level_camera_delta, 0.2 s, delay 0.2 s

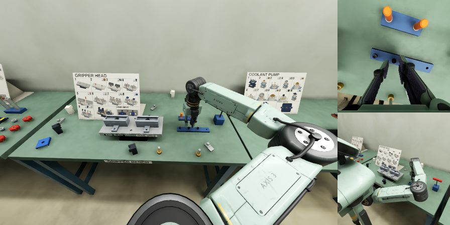R 121 485 456, 0 100 0, 97 0 23, 25. Base. Head 1 41. Camera 539, 0 65 76, 100 0 0

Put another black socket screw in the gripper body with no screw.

R499510500 B500500500
